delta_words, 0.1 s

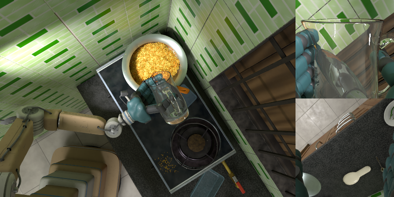R 132 1100 -740, 0 100 0, 12 0 99, 156, tips 0 -96 181, 43 93 184, 14 93 184, -14 93 184, -43 93 184. L 65 1102 140, 82 -10 56, 26 -81 -53, 93, tips 0 62 180, 43 -57 183, 14 -57 183, -14 -57 183, -43 -57 183. Camera 1369, -1 100 10, 100 1 0

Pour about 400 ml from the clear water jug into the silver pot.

R right 0 L left 1 up 3 away 2 tipnear 7 tipright 3 close 15t500477499i500514499m500513499r500514499l500514499
